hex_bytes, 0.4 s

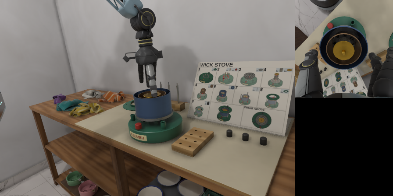R -8 197 824, 1 100 -1, -12 2 99, 152, tips 0 -94 176, 30 124 157, 0 91 178, -30 124 157. Camera 419, -3 28 96, 99 12 0

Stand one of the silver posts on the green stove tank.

7F68357408008008002138008B0802800800800800740803800800800
